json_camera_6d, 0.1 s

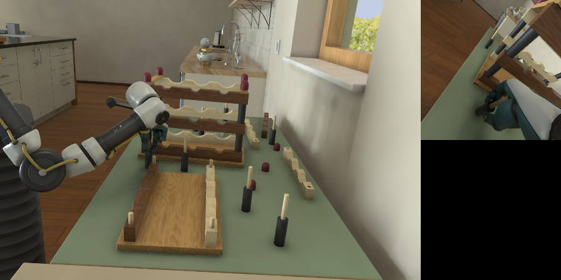R -198 35 1088, -7 95 32, 16 -30 94, 16, tips 15 29 124, 24 61 125, 6 60 125, -9 38 59, -21 39 53. Base. Camera 455, 7 -95 -32
{"arm": {"position": [-0.198, 0.035, 1.088], "rotation": [-0.984, -0.117, 0.135, 0.164, -0.301, 0.939], "gripper": 0.016, "thumb": [0.015, 0.029, 0.124], "index": [0.024, 0.061, 0.125], "middle": [0.006, 0.060, 0.125], "ring": [-0.009, 0.038, 0.059], "little": [-0.021, 0.039, 0.053]}, "base": [0.000, 0.000, 0.000]}

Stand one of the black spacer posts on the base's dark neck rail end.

{"arm": {"position": [-0.192, 0.011, 1.069], "rotation": [-0.984, -0.115, 0.135, 0.164, -0.302, 0.939], "gripper": 0.001, "thumb": [0.016, 0.044, 0.120], "index": [0.022, 0.053, 0.123], "middle": [0.005, 0.054, 0.122], "ring": [-0.009, 0.038, 0.059], "little": [-0.021, 0.039, 0.053]}, "base": [0.000, 0.000, 0.000]}
